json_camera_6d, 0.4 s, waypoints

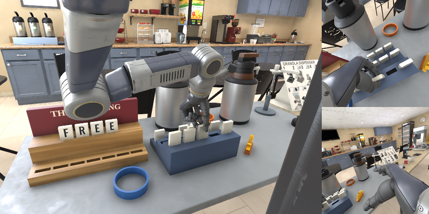R 472 -18 394, -55 29 79, 59 -54 60, 96, tips 15 -12 123, 21 106 124, 4 106 125, -13 107 122, -28 104 102. L 139 66 619, 26 95 18, 38 7 -92, 11, tips 15 -31 124, 24 -56 126, 6 -57 125, -10 -40 66, -22 -39 60. Base. Camera 1173, 2 -92 -39
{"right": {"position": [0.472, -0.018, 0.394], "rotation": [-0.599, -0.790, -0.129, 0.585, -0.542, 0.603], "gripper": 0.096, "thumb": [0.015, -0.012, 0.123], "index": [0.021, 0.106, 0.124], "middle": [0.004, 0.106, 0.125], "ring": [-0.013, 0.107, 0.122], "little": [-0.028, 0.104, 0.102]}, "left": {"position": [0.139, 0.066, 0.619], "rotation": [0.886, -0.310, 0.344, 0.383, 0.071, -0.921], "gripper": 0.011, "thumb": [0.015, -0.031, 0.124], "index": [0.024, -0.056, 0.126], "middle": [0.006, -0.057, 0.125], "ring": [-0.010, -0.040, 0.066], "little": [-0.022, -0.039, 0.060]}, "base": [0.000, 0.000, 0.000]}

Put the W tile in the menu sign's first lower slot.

{"right": {"position": [0.472, -0.018, 0.394], "rotation": [-0.600, -0.790, -0.129, 0.585, -0.543, 0.602], "gripper": 0.096, "thumb": [0.015, -0.012, 0.123], "index": [0.021, 0.106, 0.124], "middle": [0.004, 0.106, 0.125], "ring": [-0.013, 0.107, 0.122], "little": [-0.028, 0.104, 0.102]}, "left": {"position": [0.133, 0.006, 0.591], "rotation": [0.938, -0.271, 0.215, 0.246, 0.087, -0.965], "gripper": 0.000, "thumb": [0.016, -0.044, 0.121], "index": [0.023, -0.051, 0.123], "middle": [0.006, -0.051, 0.123], "ring": [-0.010, -0.040, 0.061], "little": [-0.020, -0.039, 0.056]}, "base": [0.000, 0.000, 0.000]}
